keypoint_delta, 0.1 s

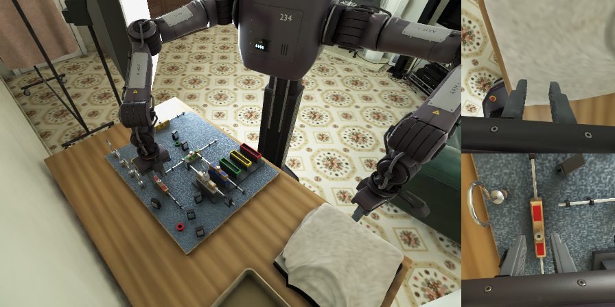R -264 705 548, 0 100 0, 72 0 69, 30. L 370 616 350, 0 100 0, -88 0 -48, 28. Base. Camera 1542, 0 73 69, 100 0 0

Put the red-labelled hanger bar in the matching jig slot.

R500501500499499500500499500 L500500500500500500500500500 B500500500
